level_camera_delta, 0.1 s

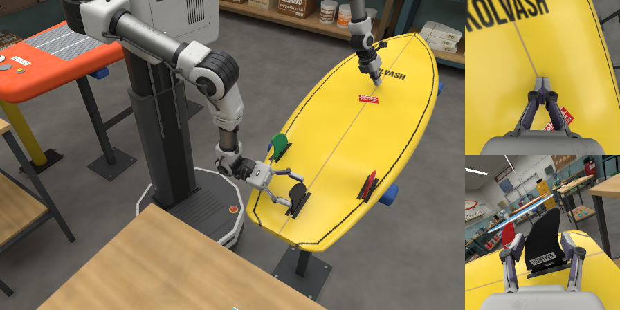R 162 728 618, 84 -2 -55, -48 44 -75, 67. L 601 765 1245, 53 85 4, 48 -27 -83, 0. Camera 773, -1 69 73, 100 1 0

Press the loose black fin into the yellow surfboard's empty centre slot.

R501504499501500502490 L499502500500500500501
